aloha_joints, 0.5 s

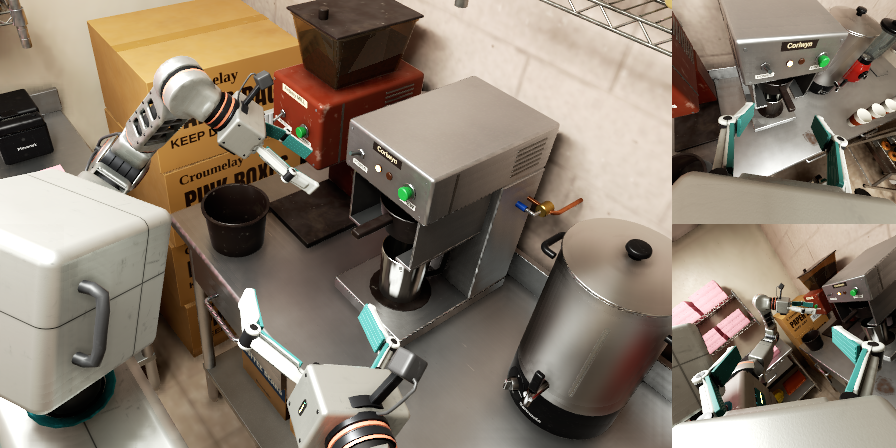R joints 76 52 -6 142 -95 72 36, 298 -118 558, 35 93 -7, 85 -35 -38, 144. L joints 84 48 -33 118 -141 120 -9, 549 240 435, 67 -38 -63, -49 -87 0, 98. Torso joints 332. Camera 17 -486 1092, 49 57 -66, 80 -60 6
[1.458, 0.844, -0.568, 2.067, -2.458, 2.100, -0.161, 0.68, 1.328, 0.909, -0.113, 2.484, -1.661, 1.261, 0.636, 1.00, 0.332]

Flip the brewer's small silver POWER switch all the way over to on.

[1.468, 0.860, -0.548, 2.114, -2.441, 2.149, -0.142, 1.00, 1.327, 0.910, -0.112, 2.486, -1.662, 1.261, 0.637, 1.00, 0.332]
